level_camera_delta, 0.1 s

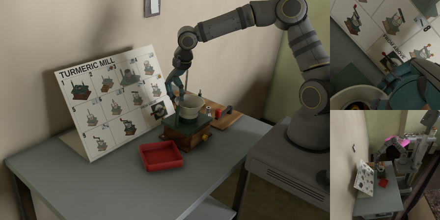R 72 498 943, 35 87 -34, -67 48 57, 16, tips 12 25 104, 18 55 106, 4 52 105. Base. Camera 640, 2 50 86, 100 -5 0

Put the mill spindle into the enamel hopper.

R498494502500500500501t500499500i500499500m500501500 B500500500
